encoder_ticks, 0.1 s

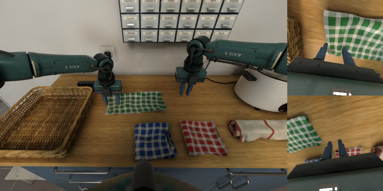R joints 99 34 -104 82 -81 83 -134, 537 -187 996, 0 0 -100, -1 -100 0, 20. L joints 97 28 -112 80 -80 73 -130, 534 154 935, 0 0 -100, 1 -100 0, 46. Torso joints 424. Base. Head 0 42. Camera 113 0 1359, 74 0 -67, 0 -100 0
3178,2438,869,2976,1124,2988,525,20,3156,2368,772,2962,1134,2878,567,46,424,0,0,2048,2049,2526

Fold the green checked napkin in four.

3178,2438,869,2976,1124,2988,525,20,3156,2359,782,2916,1145,2894,531,43,424,0,0,2048,2049,2526
